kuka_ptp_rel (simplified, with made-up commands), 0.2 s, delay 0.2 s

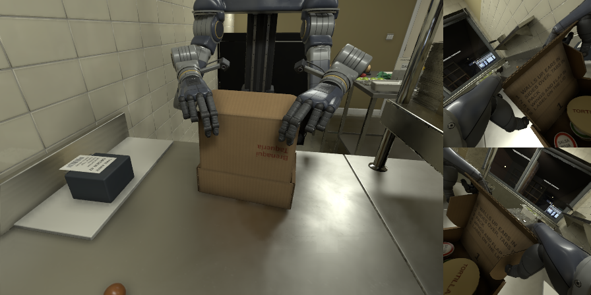R joints 21 35 -32 95 30 -64 0, 612 -97 188, 33 25 -91, 86 31 40, 60, tips 16 9 124, 25 84 125, 7 83 125, -10 40 66, -22 39 59. L joints 7 37 -8 87 36 -70 -22, 628 95 188, 29 -30 -91, -80 45 -40, 60, tips 16 -10 124, 25 -85 125, 7 -84 125, -10 -40 66, -21 -39 60. Torso joints 691. Base. Camera 1100 17 404, -87 -15 -46, -17 99 0

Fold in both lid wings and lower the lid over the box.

R: GRIP(55.3)
R: SET_thumb({thumb_x -0.6, thumb_y 1.1, thumb_z 0.0})
L: GRIP(56.4)
L: SET_thumb({thumb_x -0.9, thumb_y 0.1, thumb_z 0.1})
